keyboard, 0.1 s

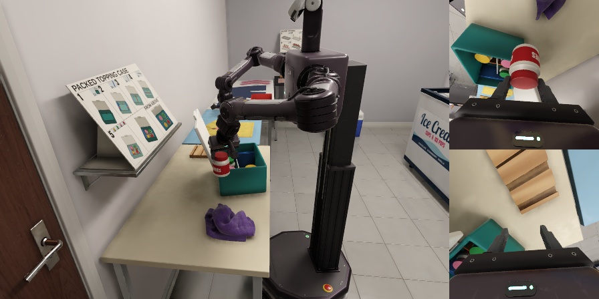R -17 574 1431, 0 100 0, 52 0 86, 68. L -42 487 981, -18 82 54, -96 -1 -30, 57. Base. Camera 736, -2 43 90, 100 5 0

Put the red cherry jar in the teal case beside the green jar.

L> d15 r5 w17 e4 x10
